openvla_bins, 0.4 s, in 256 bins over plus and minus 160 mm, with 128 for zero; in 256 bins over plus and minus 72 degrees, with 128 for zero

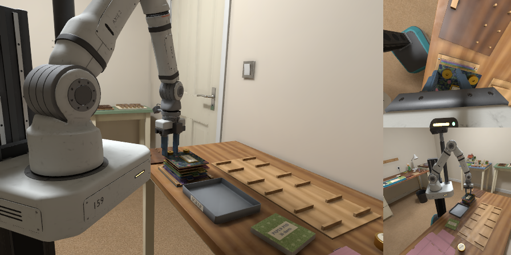R -80 88 917, -4 97 22, 65 -14 74, 44. Base. Camera 363, 4 -98 -22

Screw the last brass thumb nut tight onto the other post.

129 99 122 128 128 128 103 128 128 128
